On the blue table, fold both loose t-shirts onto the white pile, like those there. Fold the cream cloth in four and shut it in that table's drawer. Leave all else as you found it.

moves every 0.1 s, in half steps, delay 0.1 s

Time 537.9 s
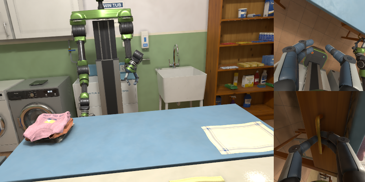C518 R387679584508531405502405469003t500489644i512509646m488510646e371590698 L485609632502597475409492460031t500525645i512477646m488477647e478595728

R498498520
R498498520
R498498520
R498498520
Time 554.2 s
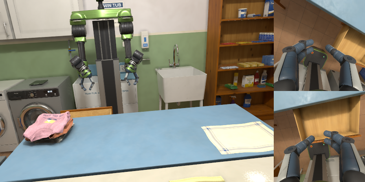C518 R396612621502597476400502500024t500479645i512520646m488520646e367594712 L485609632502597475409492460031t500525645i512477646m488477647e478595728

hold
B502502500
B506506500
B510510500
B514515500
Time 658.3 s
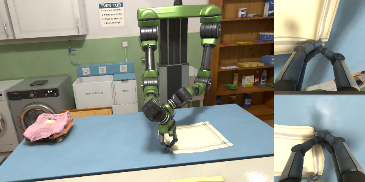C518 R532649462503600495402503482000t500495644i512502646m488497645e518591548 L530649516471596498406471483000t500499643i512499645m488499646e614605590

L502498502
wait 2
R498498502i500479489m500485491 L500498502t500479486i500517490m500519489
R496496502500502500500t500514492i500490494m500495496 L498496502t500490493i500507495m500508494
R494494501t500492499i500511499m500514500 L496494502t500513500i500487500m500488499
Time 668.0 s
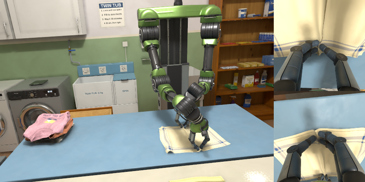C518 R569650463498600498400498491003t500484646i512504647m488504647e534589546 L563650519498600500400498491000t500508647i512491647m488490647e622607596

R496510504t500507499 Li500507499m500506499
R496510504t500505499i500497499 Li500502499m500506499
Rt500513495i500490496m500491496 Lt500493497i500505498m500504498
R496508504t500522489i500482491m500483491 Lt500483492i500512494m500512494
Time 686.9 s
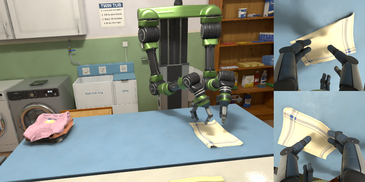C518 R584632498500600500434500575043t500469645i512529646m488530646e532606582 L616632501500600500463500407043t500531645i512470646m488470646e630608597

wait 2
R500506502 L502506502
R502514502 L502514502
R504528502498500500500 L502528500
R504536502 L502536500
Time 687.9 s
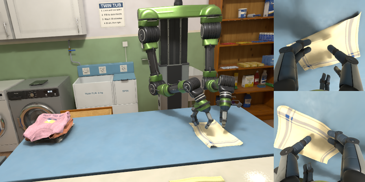C518 R585641498501600499434501575043t500469645i512529646m488530646e531607585 L617641500500600500463500407043t500531645i512470646m488470646e630608600

R504540502 L502540500
R504534502 L502534500
R504526502498500500500 L502526500
R502518502 L500518500
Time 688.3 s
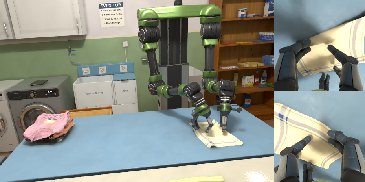C518 R586647498501600499434502575043t500469645i512529646m488530646e531607586 L617647500500600500463500407043t500531645i512470646m488470646e630608601

R502510502 L500510502
hold
L500502502
hold
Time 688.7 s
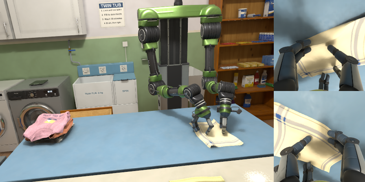C518 R586648498501600498434502575043t500469645i512529646m488530646e531607586 L617648500500600500463500407043t500531645i512470646m488470646e630608601

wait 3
R498500502 L500500502
R498504502 L500502502
R500508502 L500504502
R500510502 L500506502
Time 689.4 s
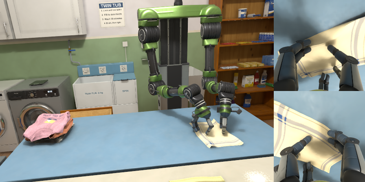C518 R586649498501600498434502575043t500469645i512529646m488530646e531607586 L617649500500600500463500407043t500531645i512470646m488470646e630608601

R500510500 L500506502
R500510500 L500506502
R500510502 L500506502
R500510502 L500506502
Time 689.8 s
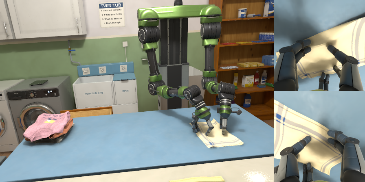C518 R586650498501600498434502575043t500469645i512529646m488530646e531607586 L617650500500600500463500407043t500531645i512470646m488470646e630608602

L500506500
R500508502m500500501 L500506500
L500508500
R500506502
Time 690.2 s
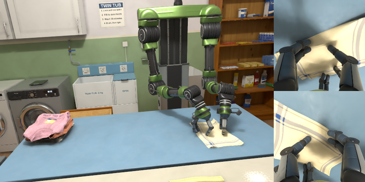C518 R586650498501600499434502575043t500469645i512529646m488530646e531607586 L617651500500600500463500407043t500530645i512470646m488470646e630608601

Ri500501501 L500506502
Li500501501
Lt500501501m500501501
Rm500499502 L500506502
hold
Li500501500
hold
Rt500504500i500495500m500494500 Lt500495500i500506500m500505500
L500506502
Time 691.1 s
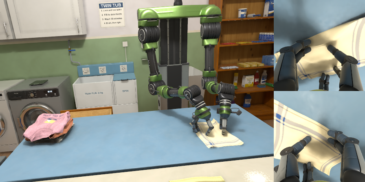C518 R586650498501600499434502575042t500470645i512529647m488529647e531607586 L617650500500600500463500407042t500530646i512471647m488471647e630608601

R500506502i500494500 Lt500495500m500505500
Rt500504501i500494500m500494500 L500504502t500495500i500505500m500505500
Rt500504501i500495500m500495500 Lt500495500i500505500m500505500
Rt500504500i500495500m500495500 L500506502t500495500i500505500m500505500
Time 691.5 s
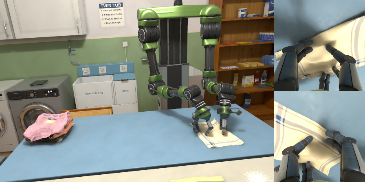C518 R586650498501600499434502575031t500475646i512522647m488524646e531607586 L617650500500600500463500407031t500525646i512477647m488476647e630608601

Rt500506500i500495500m500495500 Lt500495500i500505500m500505500
R500506502t500506500i500495500m500495500 Lt500495500i500505500m500505500
Ri500495500 Lt500495500i500505500m500505500
Rt500506500i500495500m500496500 Lt500495500i500505500m500505500
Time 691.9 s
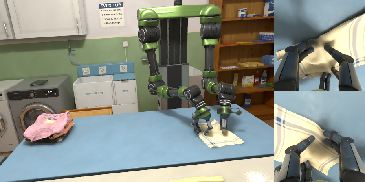C518 R586650498501600498434502575021t500480646i512517646m488519646e531607586 L617650500500600499463499407021t500520646i512482647m488481647e630608601

Rt500506499i500495500m500496500 Lt500494500i500505500m500505500
R498508504t500506499i500495500 Lt500494500i500505500m500505500
R498508504500500500500t500506499i500495500m500496500 L502506504t500497500i500505500m500505500
Rt500505500i500495500 Lt500500499i500506500m500505500
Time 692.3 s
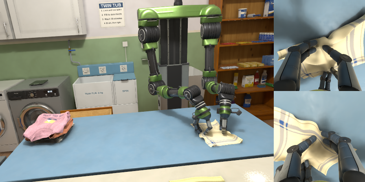C518 R586650498502600498434503575012t500485645i512512646m488515646e531607586 L617650500500600499463499407012t500516646i512488647m488486647e630608601

Rt500505500i500496500m500497501 Li500506500m500505500
Rt500500499i500496500m500496501 Li500506500m500505500
Rt500499499i500495500 Li500506500m500504500
Rt500499500m500495500 Lt500501500i500505500m500504500
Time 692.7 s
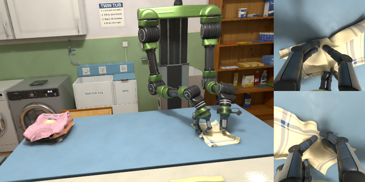C518 R586650498502600498434503575007t500485645i512507646m488511646e531607586 L617650500500600500463500407007t500517645i512494647m488492646e630608602

Ri500495500m500496500 Li500505500m500504500
R498508500t500500501i500495500m500496500 Li500504500m500504500
Rm500496500 Lm500504500
Rt500499500i500497500m500496501 Lt500501500m500504500
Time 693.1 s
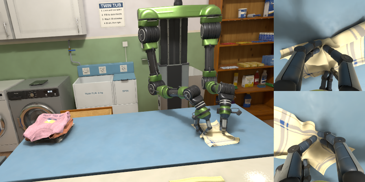C518 R586650498502600498434503575002t500485646i512502647m488508646e531607586 L617650500500600500463500407004t500518645i512499647m488496646e630608601

Rm500496501 Lm500504500
Rm500496500 Lt500491497i500507496m500506497
Rt500501500m500499500 Lt500481492i500514492m500512493
Rt500512496i500493497m500494497 Lt500474487i500520488m500517489
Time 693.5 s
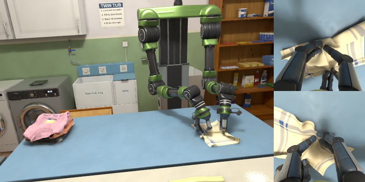C518 R586650498502600498434503575001t500484646i512500646m488504646e531607586 L617651500500600500463500407000t500516644i512501645m488500645e630608601

Rt500521490i500486492m500486493 L500506502
R498506504t500527485i500481488m500481489
R498506504 Lm500515491
Rt500521488i500485491
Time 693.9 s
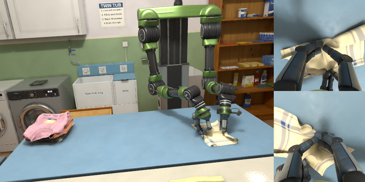C518 R586651498502600498434503575000t500492642i512495644m488497643e530607586 L617651500500600499463499407000t500515644i512502645m488500644e630608602

R498506504m500488493
R500506502t500519490
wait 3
R500508502
L502506502
hold
hold
R498506502
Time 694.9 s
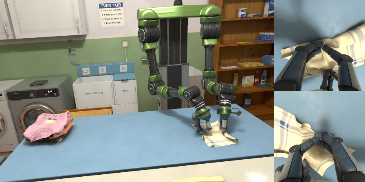C518 R586651498502600498434503575000t500493642i512495643m488497642e530607587 L617651500500600499463499407000t500515644i512502645m488500644e630608602

hold
hold
hold
R500508502
hold
hold
R500506502
hold
L500508502
hold
L500506502
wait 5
R498502504 L500502504
R498498504 L500498504
R500490504 L500492502502500498500
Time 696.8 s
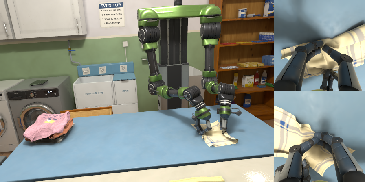C518 R586651498502600498434503575000t500493642i512495643m488497643e530607587 L617651500500600499463499407000t500515644i512502645m488500644e630608602

R500484504 L498484502
R500476504 L498478502502500500500
R500472502 L498474502
R500472502 L498474502
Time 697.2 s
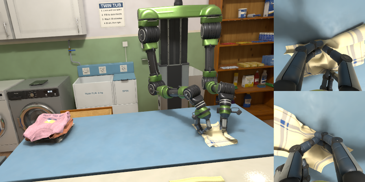C518 R586649498501600498434502575000t500494642i512495644m488497643e531607586 L617649500500600501463501407000t500514643i512502645m488501644e630608601

R500474502 L500474502
R500474502 L500474502
R500472500i500489492 L500472502
R500472500 L498474502
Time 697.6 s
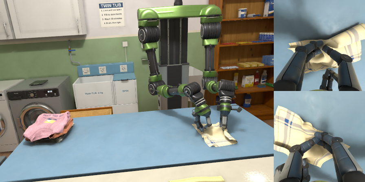C518 R586645498501600498434502575000t500494642i512495644m488497643e531607586 L617644500500600501463501407000t500514643i512502645m488501644e630608600

R500474502 L498474502
R500476502t500512494i500492495m500492496 L498476502
R500480502t500506497i500497498m500497499 L500480502
R500486502t500499500i500501500m500502501 L500484502
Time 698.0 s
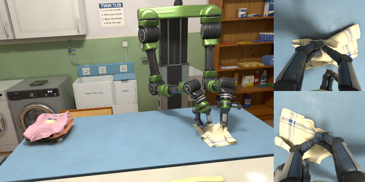C518 R586640498501600498434502575000t500494642i512497644m488498643e531607585 L617640500500600501463501407000t500514643i512502645m488501644e630608599

R500490502t500494502i500506502m500506502 L500488502
Rt500494502m500505502
R500496502
Rt500502500i500499500m500499500
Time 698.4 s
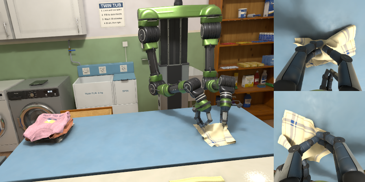C518 R586639498501600498434502575000t500489643i512502645m488503645e532607585 L617639500500600501463501407000t500514643i512502645m488501644e630608599

Rt500500502i500503502m500502502
Rm500501501
Rt500501501i500503501
Rt500497500i500509500m500509500 Lm500514492
R502498500502498500500t500490500i500516500m500517500
R504498500t500481500i500523500m500521500 L500500500
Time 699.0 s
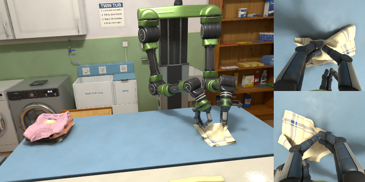C518 R586639498501600498434502575002t500488645i512508646m488507646e532607584 L617639500500600501463501407000t500514643i512502645m488501644e630608599

R508498499504496502500t500481500i500522500m500522500 L500502500
R510498497504496504500 L502506500
R513496495506494505500 L502508502
R513496495505494507500 L504510502498500500500
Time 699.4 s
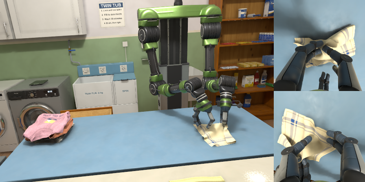C518 R587639498500600500432500573045t500468645i512530647m488530646e533606582 L617640500500600501463501407000t500514643i512502645m488501644e630608599

R512498497505494507500 L506510503
R510500497506494505500 L506510503
R508500497 L506510503
R508502499 L506510503
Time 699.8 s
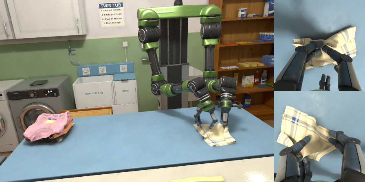C518 R589639497497600503430495571048t500467645i512532647m488532646e536605579 L618641500500600500463500407000t500514643i512502645m488501644e630608600

R508502499 L506510503
R506504501 L508510503
R504504500 L508510503
R504506500 L508512503
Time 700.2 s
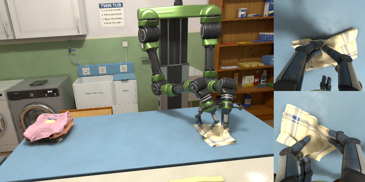C518 R591639497497600504429495571048t500467645i512532647m488532646e536604578 L619643500500600500463500407000t500514643i512502645m488501644e630608600

R502506500 L508510503
R502506502 L508510503
R500506502 L508510503
R500508502 L506510503
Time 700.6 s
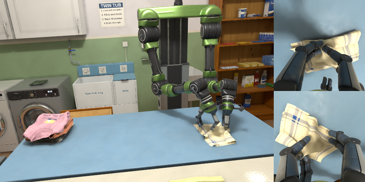C518 R591641496497600504429495571048t500467645i512532647m488532646e536604578 L620645500500600500463500407000t500514643i512502645m488501644e630608601

R500508502 L506510503
R500506502 L504508500
R500504502 L504506500
hold
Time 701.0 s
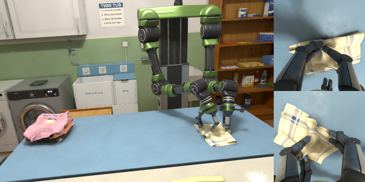C518 R591642496497600504429495571048t500467645i512532647m488532646e536604578 L621647500500600500463500407000t500514643i512502645m488501644e631608601

L502500502
hold
hold
hold
R500504502
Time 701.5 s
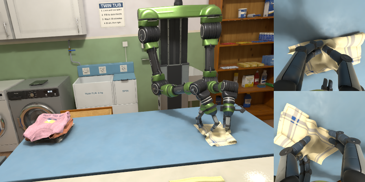C518 R591642496497600504429495571048t500467645i512532647m488532646e536604578 L622647500500600500463500407000t500514643i512502645m488501644e631608601

R500508500
R500514500498500500500
R502518500
R502520500
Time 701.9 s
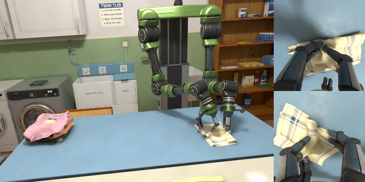C518 R591644496497600504429495571048t500467645i512532647m488532646e536605579 L622647500500600500463500407000t500514643i512502645m488501644e631608601

R502522500498500500500
R502518500
R502516500
R500512500
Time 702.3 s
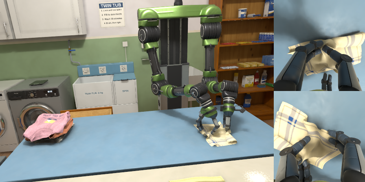C518 R592647496497600503429496571048t500467645i512532647m488532646e536605579 L622647500500600500463500407000t500514643i512502645m488501644e631608601

R500510500
hold
hold
hold
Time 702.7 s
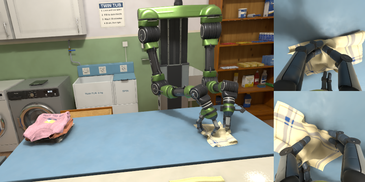C518 R592649496497600503429496571048t500467645i512532647m488532646e536605579 L622647500500600500463500407000t500514643i512502645m488501644e631608601

hold
R500500502
R500504502
R500508502
R498510502
R498510502
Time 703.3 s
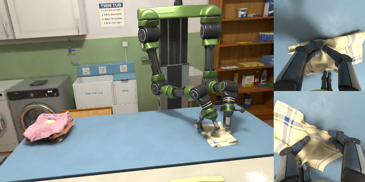C518 R592650496497600503429496571048t500467645i512532647m488532646e536605579 L622647500500600500463500407000t500514643i512502645m488501644e631608601

R498510502
R498510504
R498510504500500500500t500499501
R498508504
